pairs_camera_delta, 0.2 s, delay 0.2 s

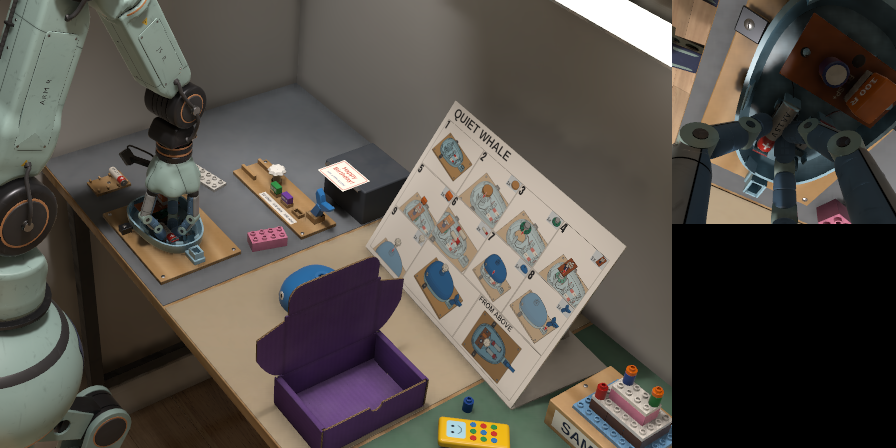R -282 8 1859, -11 82 57, 80 -27 54, 5, tips 0 -19 146, 5 4 145, -5 4 146. Base. Camera 1204, 6 -78 -62

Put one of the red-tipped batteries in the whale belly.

position x=-1 y=+8 z=+7 rotation rx=+0.1 ry=+0.1 rz=-0.1 grip=+7 thumb thumb_x=+0 thumb_y=+20 thumb_z=-10 index index_x=-23 index_y=-15 index_z=-19 middle middle_x=+24 middle_y=-15 middle_z=-20 | base forward=+0 left=+0 turn_left=+0.0
